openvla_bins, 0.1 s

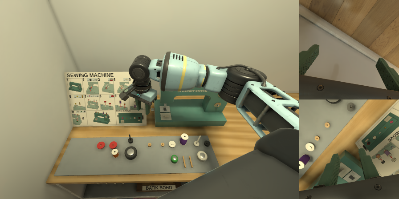R -29 45 587, 0 73 68, -83 -38 41, 37. L -318 909 517, -12 74 67, 37 65 -66, 110. Base. Head -22 43. Camera 1389, 0 -73 -68

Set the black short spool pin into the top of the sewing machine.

118 143 131 128 117 118 85 128 128 128 128 128 128 255 128 128 128 128 128
